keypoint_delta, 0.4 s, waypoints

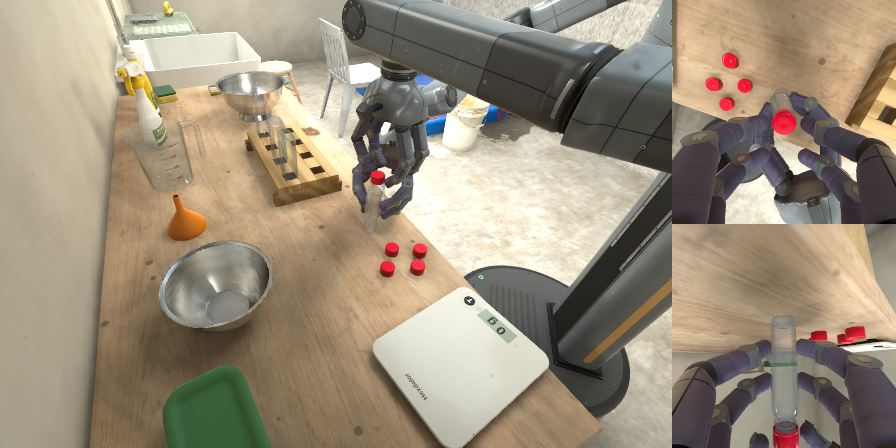R 90 434 548, -35 47 -81, 92 0 -40, 25, tips 22 -22 175, 22 22 175, -22 22 175, -22 -22 175. L 104 355 561, 0 100 -1, -70 0 71, 36, tips 22 28 175, 22 -27 176, -22 -27 176, -22 27 176. Camera 490, 1 67 75, 100 -2 0

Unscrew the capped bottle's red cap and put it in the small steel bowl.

R500500500514500494486500506t500517493i500478492m500478492r500523490 L505500492518500517484500485t500500500i500500499m500500500r500500500
